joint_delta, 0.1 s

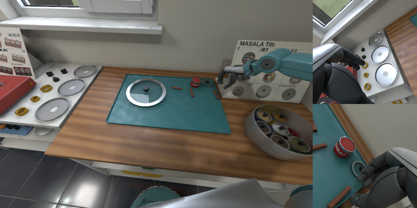R joints 118 77 -121 93 85 -37 13, 555 -459 95, 3 0 -100, 99 12 3, 23, tips 15 28 125, 24 66 125, 7 66 125. L joints 35 105 18 112 106 -89 26, 387 415 398, 0 0 -100, -100 0 0, 96, tips 15 12 123, 21 -106 124, 4 -106 125. Torso joints 245. Base. Head -11 50. Camera 170 -15 494, 62 -13 -77, -20 -98 0

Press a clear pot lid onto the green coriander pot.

R450384515385464519626499t500501500i500499500 L499499499501499501500500 B500500500
